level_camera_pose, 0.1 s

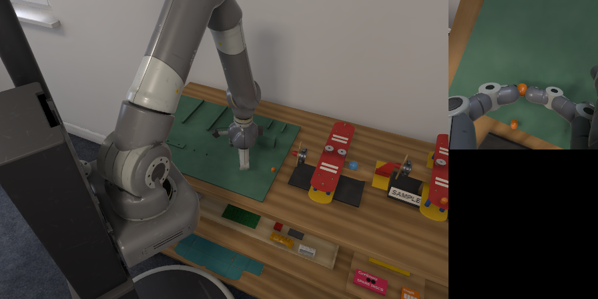R 50 825 844, 0 100 0, -5 0 100, 7, tips 0 -18 158, 30 101 173, 0 13 160, -30 103 173. Base. Camera 1636, -1 67 74, 100 2 0
R512706461500600500495500600007t500500500i500500500m500500500r500500500 B500500500

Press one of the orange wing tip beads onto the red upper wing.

R512706461500600500495500600000t500504498i500494502m500494497r500497501
